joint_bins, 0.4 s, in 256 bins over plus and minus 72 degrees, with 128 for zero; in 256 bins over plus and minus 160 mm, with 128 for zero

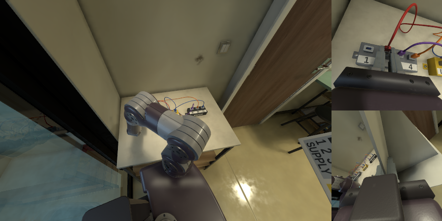R joints 41 16 31 83 -109 -93 78, 467 -266 333, 43 88 -22, 72 -48 -49, 7. L joints 124 -5 82 86 -61 -44 -155, -41 577 75, 20 78 -60, 98 -18 10, 14. Torso joints 715. Base. Head 70 52. Camera -33 70 744, 21 58 -79, 94 -34 0

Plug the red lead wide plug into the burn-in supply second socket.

128 128 128 128 128 128 128 0 129 127 129 129 127 127 127 0 128 128 128 128 128 128
